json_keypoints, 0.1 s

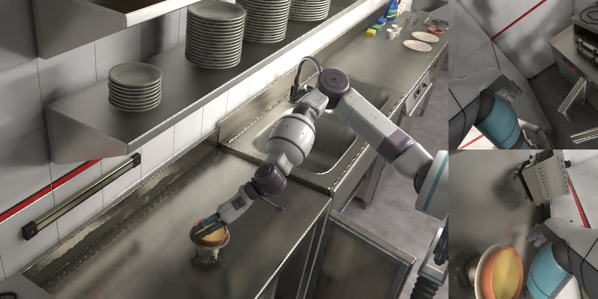R 492 -785 129, -9 -57 -82, 98 -18 2, 119, tips 22 -24 146, 30 140 147, 6 141 148. L 778 -131 686, -17 0 -99, -99 0 17, 119, tips 21 14 152, 30 -130 154, 6 -130 154. Camera 1590 -178 1262, -73 -40 -55, -53 84 9
{"right": {"points": [502.0, -716.3, 227.0, 423.3, -772.1, 127.4, 560.0, -797.2, 130.4], "thumb": [21.8, -23.8, 145.9], "index": [30.0, 140.3, 147.2], "middle": [5.7, 141.1, 148.2]}, "left": {"points": [798.8, -130.4, 804.5, 709.7, -130.9, 698.2, 846.6, -130.4, 674.3], "thumb": [21.5, 13.7, 151.9], "index": [29.9, -129.6, 153.6], "middle": [5.8, -130.1, 154.5]}}

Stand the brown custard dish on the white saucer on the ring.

{"right": {"points": [504.3, -688.1, 271.5, 425.4, -743.8, 171.9, 562.1, -769.0, 174.8], "thumb": [21.7, -24.1, 145.7], "index": [29.9, 140.6, 147.1], "middle": [5.8, 141.4, 148.1]}, "left": {"points": [798.6, -130.2, 804.7, 709.5, -130.7, 698.4, 846.5, -130.3, 674.6]}}
